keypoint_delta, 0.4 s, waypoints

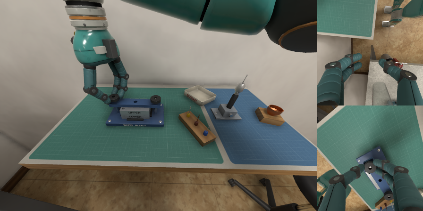R -126 164 239, -1 100 -2, 47 3 88, 19, tips 0 -20 146, 12 15 146, -12 17 147. L -338 109 103, 0 100 0, 2 0 -100, 38, tips 0 28 145, 12 -27 147, -12 -27 147. Base. Head 0 40. Camera 240, 0 64 76, 100 0 0

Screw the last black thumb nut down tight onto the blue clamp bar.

R503501501495500530508498471t500515494i500491497m500490496 L501500500498499496499499505t500500500i500500500m500500500 B499500500
